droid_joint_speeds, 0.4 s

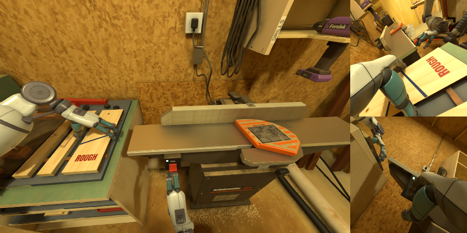R joints 46 39 -82 129 98 75 -89, 471 14 684, 86 13 -49, 49 8 87, 49, tips 21 22 153, 30 93 155, 6 91 154. L joints 66 65 -22 107 103 -86 -57, 622 371 825, 0 1 -100, -8 100 1, 119, tips 21 21 148, 30 -137 149, 6 -138 150. Torso joints 300. Base. Head 0 40. Camera 257 0 1259, 77 0 -64, 0 -100 0

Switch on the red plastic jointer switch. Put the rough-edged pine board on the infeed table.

[0.00, 0.00, 0.00, 0.00, 0.00, 0.00, 0.00, 0.57, 0.000, 0.000, 0.000, 0.000, 0.000, 0.000, -0.002, 0.005, 0.000, 0.00, 0.00, 0.00, 0.00, 0.00, 0.00, 0.00, 0.00, 0.000, -0.014, 0.006, 0.000, 0.000, 0.000, 0.000, 0.000, -0.001, 0.000, 0.000, 0.000, 0.000, 0.00, 0.00]
